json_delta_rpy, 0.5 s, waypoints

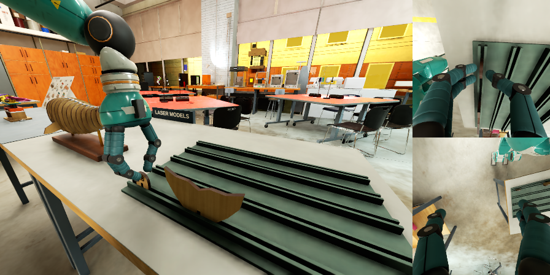R 292 -329 1332, 0 0 -100, 0 100 0, 126, tips 0 -75 146, 12 74 147, -12 74 147. L 292 338 900, -2 -15 -99, 98 18 -4, 16, tips 0 17 145, 12 -16 147, -12 -17 146. Base. Head 41 20. Camera 178 61 1064, 71 62 -34, 66 -75 0

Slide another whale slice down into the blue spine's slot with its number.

{"right": {"position": {"x": -0.5, "y": 0.1, "z": 0.2}, "rotation": {"roll": 0.1, "pitch": 0.2, "yaw": 0.0}}, "left": {"position": {"x": -0.7, "y": 0.4, "z": -7.6}, "rotation": {"roll": 0.0, "pitch": -0.1, "yaw": 0.0}, "grip": 0.01, "thumb": {"thumb_x": 0.0, "thumb_y": -7.7, "thumb_z": 0.0}, "index": {"index_x": 0.0, "index_y": 9.3, "index_z": 0.1}, "middle": {"middle_x": 0.0, "middle_y": 7.5, "middle_z": 0.0}}, "base": {"forward": -0.1, "left": 0.4, "turn_left": 0.0}, "head": {"pan": -0.8, "tilt": -0.1}}
